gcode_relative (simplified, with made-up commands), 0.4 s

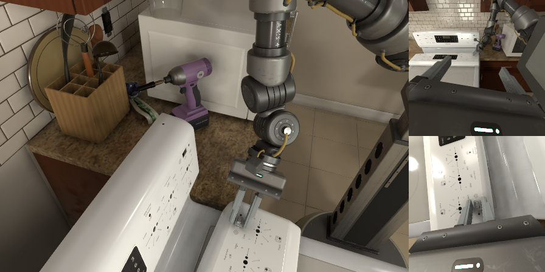R 432 -504 69, 62 -11 -78, 0 -99 14, 21. L 380 68 362, 3 -98 -18, -97 1 -23, 110. Camera 771 -491 621, -69 -21 -69, -32 95 3

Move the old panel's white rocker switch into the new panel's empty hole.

T1 G91 G1 X0.1 Y1.6 Z7.0
T2 G91 G1 X-0.1 Y0.0 Z0.0
